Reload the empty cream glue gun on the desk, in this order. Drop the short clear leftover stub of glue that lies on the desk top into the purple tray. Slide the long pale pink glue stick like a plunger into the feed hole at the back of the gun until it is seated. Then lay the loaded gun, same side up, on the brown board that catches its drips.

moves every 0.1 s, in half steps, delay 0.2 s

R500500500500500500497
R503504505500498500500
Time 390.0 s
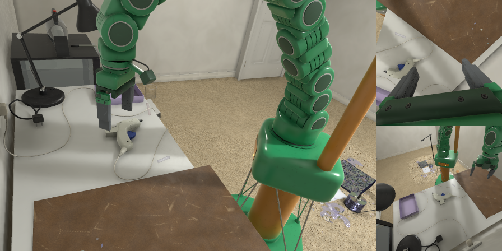C533 R467597391500600500470500405094e523501416

R510512513500494500488
R524530527500484500500
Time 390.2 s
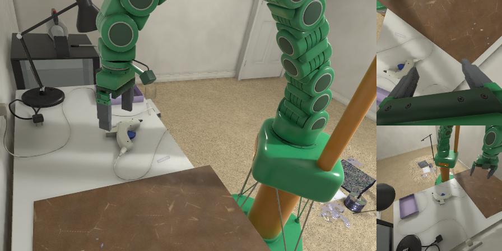C533 R467597391500600500470500405091e523501415

R540548542500474500486
R550562555500466500500
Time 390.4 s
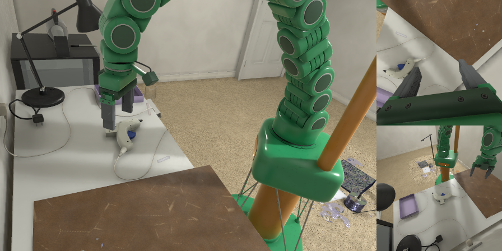C533 R468599393500600500473500404082e523501416

R555568562500458500486
R557570563500452500500
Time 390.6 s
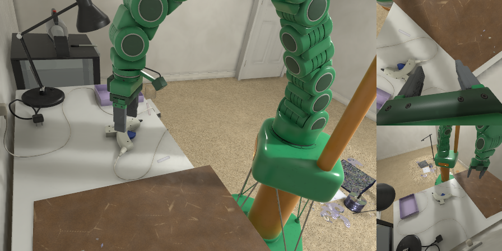C533 R473605398500600500484500401068e525501420

R559570565500450500487
R559570565501450498500
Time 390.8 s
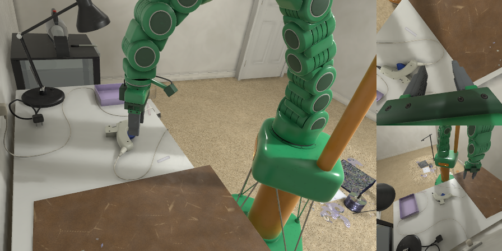C533 R477611403500600500496500400054e527502424

R559570565501452498495
R554574561502454501500
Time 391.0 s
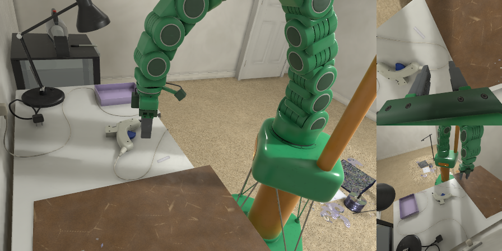C533 R486621412500600500520500402041e528504430

R549580557502454501500
R542584544501460498500
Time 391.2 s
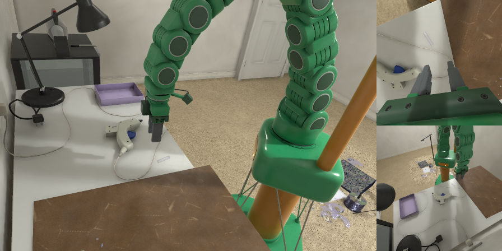C533 R492629419500600500537500407036e529507436

R526588531500466500500
R516576518500478500500
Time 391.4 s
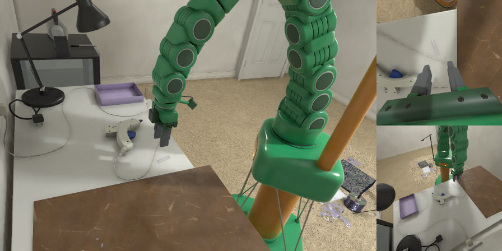C533 R496638424500600500552500415036e528511440

R507552508500490500500
R502526501
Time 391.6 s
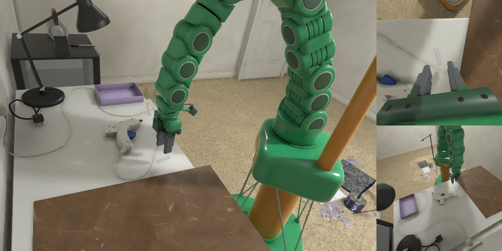C533 R499647427500600500562500421036e525517442

hold
hold
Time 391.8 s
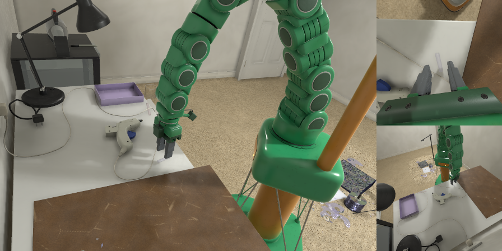C533 R500652428500600500564500423036e523522442

hold
R500500500500500500488
R500502500
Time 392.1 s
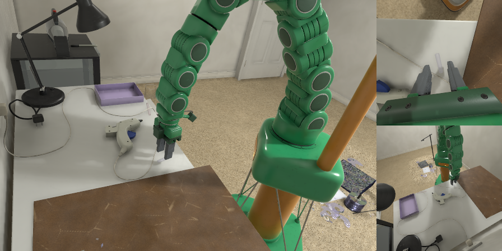C533 R500652428500600500564500423036e522523441

R500506500
R500510500
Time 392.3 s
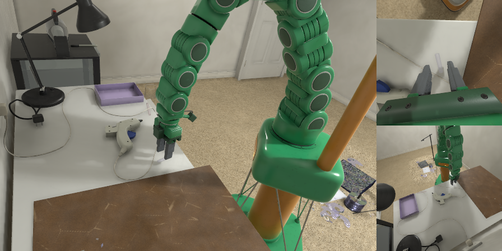C533 R500652428500600500563500423030e522523441

R502510501
R502510501500498500500
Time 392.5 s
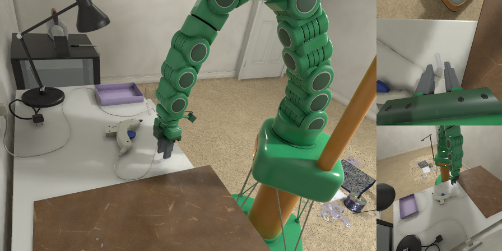C533 R500653428500600500564500423024e522523441

R500510500
R500510500
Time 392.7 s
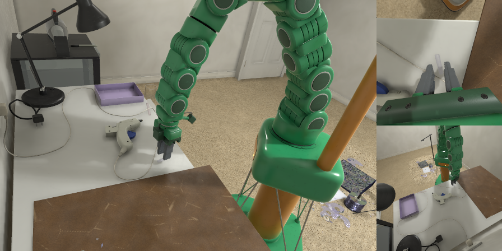C533 R500654428500600500563500423024e521524441

R500510500
R500512500500498500500
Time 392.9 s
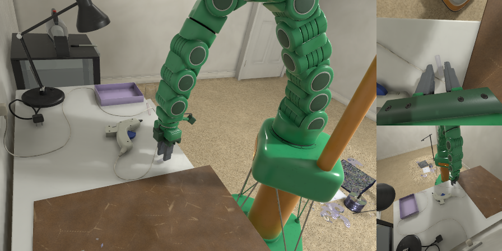C533 R500655428500600500564500423024e521525441

R500512500
R500512500
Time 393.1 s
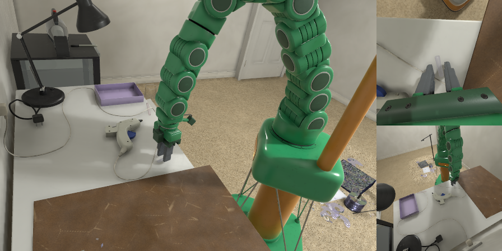C533 R500656428500600500564500423024e520526440

R500512500
R500512500
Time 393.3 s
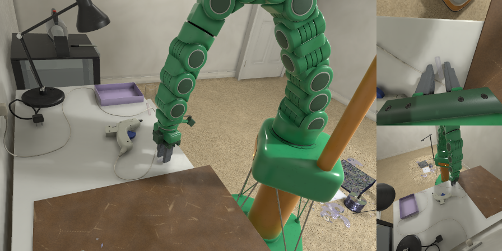C533 R500657428500600500565500424024e520527440

R500510500
R500500500
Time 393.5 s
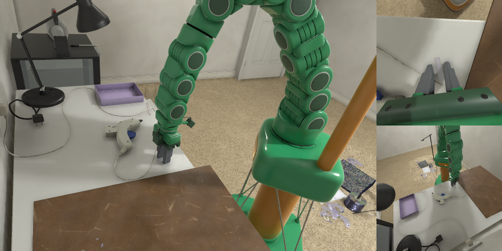C533 R500659428500600500565500424024e519528440

hold
hold
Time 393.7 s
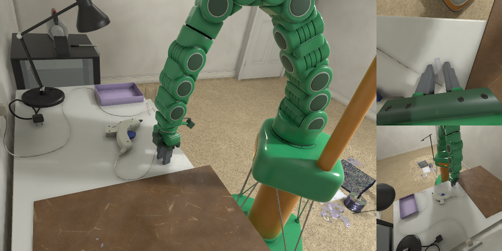C533 R500660428500600500565500424024e519528440

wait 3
R500500500500500500476
hold
hold
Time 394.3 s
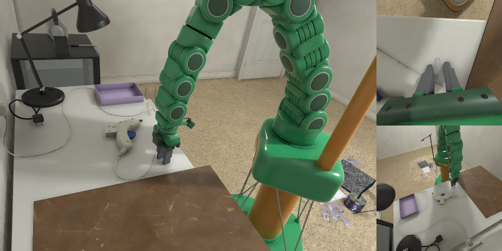C533 R500660428500600500565500424024e519528440

hold
hold
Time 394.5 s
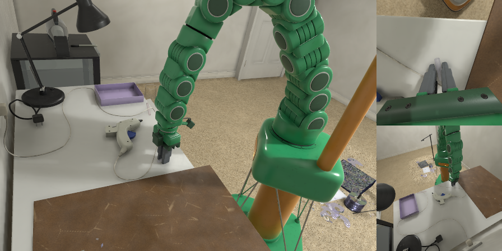C533 R500660428500600500565500424010e519528440

R500492500
R500480500
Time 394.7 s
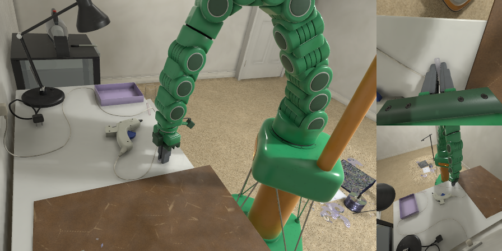C533 R500660428500600500565500424010e519528440

R500464500
R501448498
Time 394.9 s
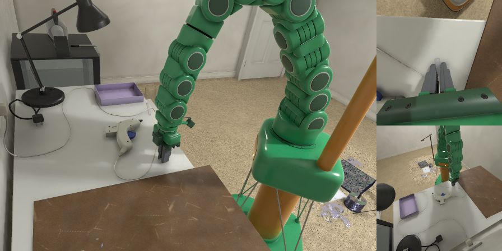C533 R500658428500600500565500424010e519528440

R501448498
R500462500
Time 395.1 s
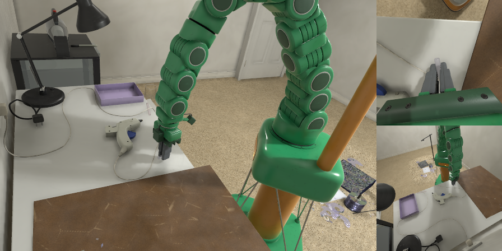C533 R500654428500600500565500424010e521525441

R500480500
hold
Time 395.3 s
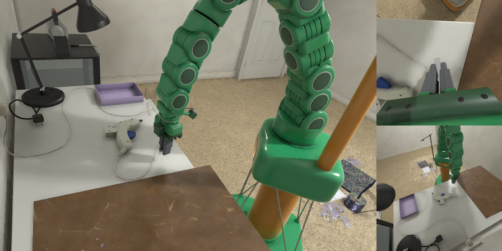C533 R500649428500600500565500424010e524520442

hold
R494490511
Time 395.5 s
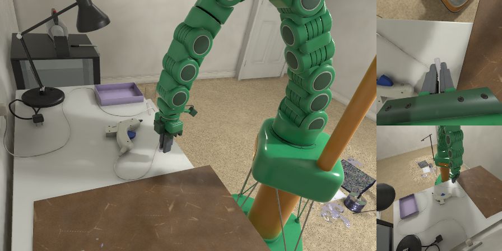C533 R500647427500600500565500424010e525519443

R489482524
R476484553501492498500
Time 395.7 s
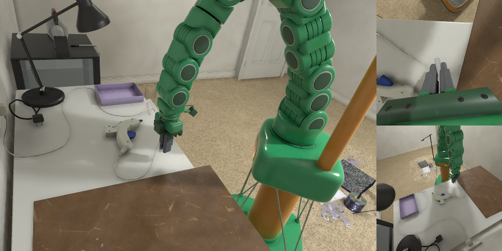C533 R500647428500600500565500424010e525519443

R462490580503482500500
R454496596502476501500
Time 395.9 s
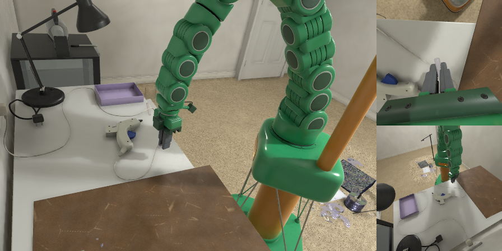C533 R498645431500600500565500424010e525517445

R451498604502472501500
R451500609500470500500
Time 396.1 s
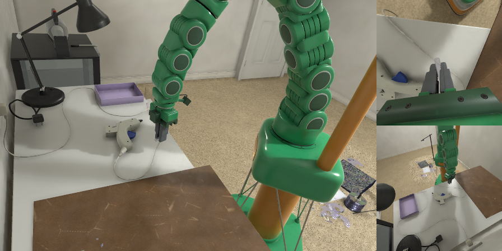C533 R494644440500600500571500430010e524517453

R451500609502468501500
R450498608502466501500
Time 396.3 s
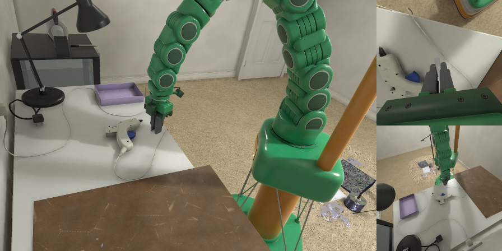C533 R488644452500600500578499438010e522519464

R451498607503464500500
R450498608503464500500
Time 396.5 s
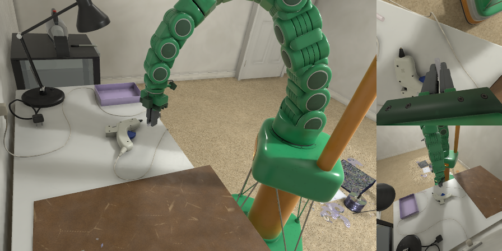C533 R483644463500600499585500448010e520521475

R451500607502464501500
R450500608503462502500
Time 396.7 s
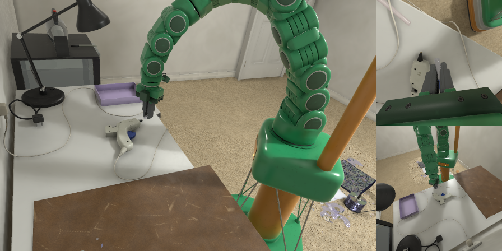C533 R477644475501600499591499459010e520524485

R449500605504462501500
R450498608503464500500
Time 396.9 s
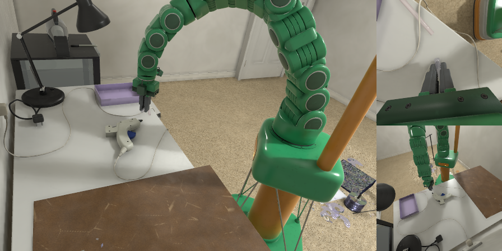C533 R472644486501600499596499472010e519528493

R448498607502464501500
R450500608502464501500
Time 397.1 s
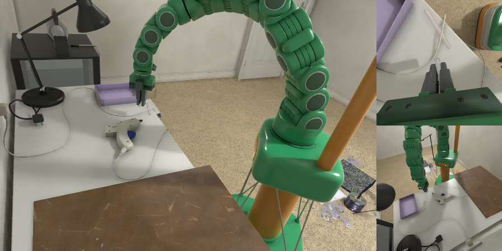C533 R467644497501600500599499486010e518531498

R449498605503466502500
R454498596504470501500
